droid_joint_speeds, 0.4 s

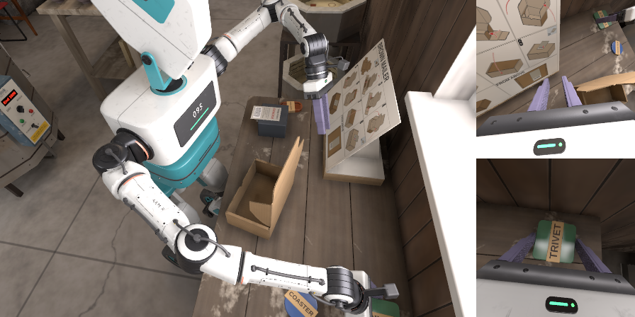R joints 86 21 -99 39 93 -47 5, 770 -225 781, 53 14 -84, 25 -97 0, 104. L joints 128 66 -117 118 104 -62 47, 471 216 941, 36 -34 -87, -11 -94 32, 33. Torso joints 248. Base. Camera 563 -472 1634, -33 52 -79, 89 45 -7

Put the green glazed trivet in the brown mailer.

[0.20, 0.05, -0.14, 0.12, 0.13, -0.08, 0.05, 0.26, 0.00, 0.00, 0.00, 0.00, 0.00, 0.00, 0.00, 0.74, 0.000, 0.000, 0.000, 0.000]
